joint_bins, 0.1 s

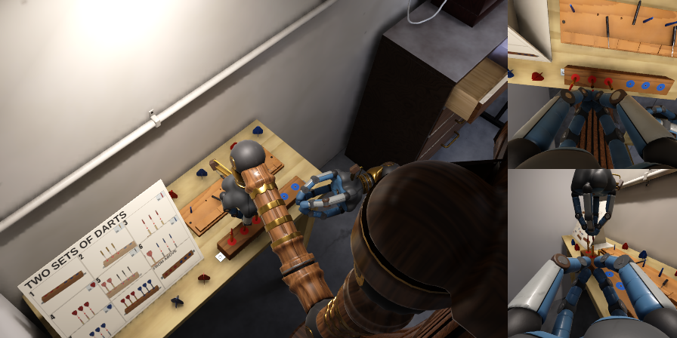R joints -53 -24 36 73 127 -62 5, 443 -77 110, 42 91 -2, 64 -31 -71, 15, tips 0 -17 179, 17 0 179, 0 17 179, -17 0 179. L joints -42 1 23 104 -1 -105 161, 519 86 148, 1 0 -100, 79 -62 1, 0, tips 0 9 178, 10 0 178, 0 -10 179, -8 1 178. Torso joints 712. Base. Camera 46 575 1431, 37 -40 -84, -70 -71 3

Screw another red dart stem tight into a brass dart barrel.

128 128 128 128 128 128 128 20 128 128 128 128 128 128 128 128 128 128 128 128 128 127 128 127 128 129 129 0 128 128 128 128 128 128 128 128 128 128 128 128 128 128 128 128
